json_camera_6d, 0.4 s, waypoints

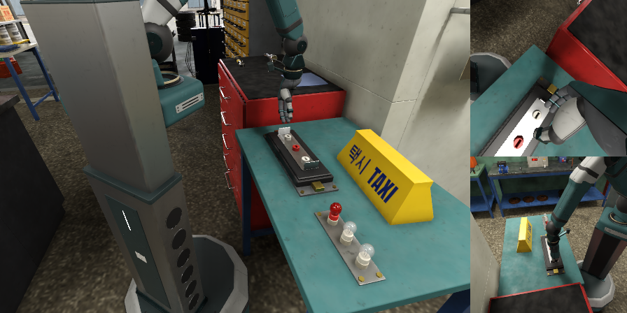R 184 -137 879, 9 99 -5, -7 6 100, 45, tips 15 17 124, 21 77 125, 4 77 125. Base. Camera 499, -3 -83 -56
{"arm": {"position": [0.184, -0.137, 0.879], "rotation": [-0.993, 0.090, -0.080, -0.074, 0.060, 0.995], "gripper": 0.045, "thumb": [0.015, 0.017, 0.124], "index": [0.021, 0.077, 0.125], "middle": [0.004, 0.077, 0.125]}, "base": [0.000, 0.000, 0.000]}

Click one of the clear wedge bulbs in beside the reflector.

{"arm": {"position": [0.206, -0.080, 0.776], "rotation": [-0.943, -0.163, 0.289, 0.280, 0.075, 0.957], "gripper": 0.045, "thumb": [0.015, 0.017, 0.124], "index": [0.021, 0.076, 0.125], "middle": [0.004, 0.076, 0.125]}, "base": [0.000, 0.000, 0.000]}
